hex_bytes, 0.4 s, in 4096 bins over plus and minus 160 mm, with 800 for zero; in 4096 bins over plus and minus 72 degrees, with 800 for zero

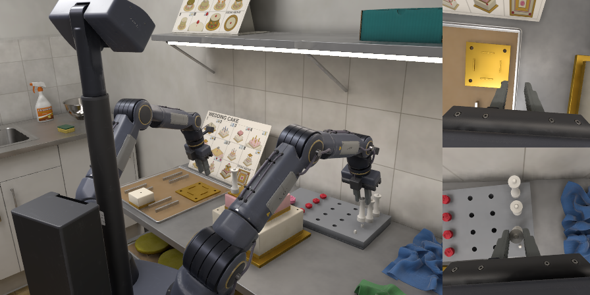R 449 611 1189, 23 94 25, 72 0 -69, 24. L -88 607 1464, 19 97 17, 67 0 -74, 30. Base. Camera 749, -1 33 94, 100 3 0

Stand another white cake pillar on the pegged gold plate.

67461D4A9800800800FFF800800800800800800BA4800800800
